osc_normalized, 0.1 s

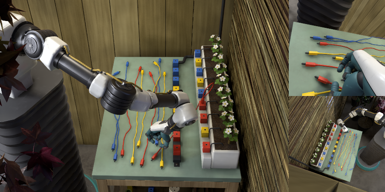R 156 -556 57, -19 2 -98, 10 99 0, 13, tips 17 27 106, 17 67 107, 6 44 73, -10 40 66, -22 39 60. Base. Camera -777 -1076 1242, 65 40 -65, 50 -87 -4

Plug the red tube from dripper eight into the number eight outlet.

[-0.020, 0.006, -0.038, 0.010, 0.010, 0.015, 0.73, 0.000, 0.000, 0.000, 0.000, 0.000, 0.000, 0.000, 0.000, 0.000, 0.000, 0.000, 0.000, 0.000, 0.000, 0.000, 0.000, 0.000, 0.000]
